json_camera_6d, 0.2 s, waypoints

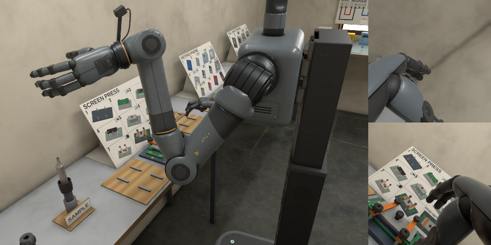R 52 -19 1261, -54 67 52, -82 -56 -12, 70, tips 17 4 123, 28 90 125, 6 90 124, -13 40 66. L -295 -129 665, -93 2 36, 28 -60 75, 96, tips 17 13 122, 29 -106 123, 6 -107 125, -18 -107 121. Base. Camera 1545, -3 -88 -48
{"right": {"position": [0.052, -0.019, 1.261], "rotation": [-0.213, 0.483, -0.849, -0.817, -0.564, -0.116], "gripper": 0.070, "thumb": [0.017, 0.004, 0.123], "index": [0.028, 0.090, 0.125], "middle": [0.006, 0.090, 0.124], "ring": [-0.013, 0.040, 0.066]}, "left": {"position": [-0.295, -0.129, 0.665], "rotation": [-0.236, -0.796, -0.557, 0.277, -0.605, 0.747], "gripper": 0.096, "thumb": [0.017, 0.013, 0.122], "index": [0.029, -0.106, 0.123], "middle": [0.006, -0.107, 0.125], "ring": [-0.018, -0.107, 0.121]}, "base": [0.000, 0.000, 0.000]}

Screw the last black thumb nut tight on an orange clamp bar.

{"done": true}
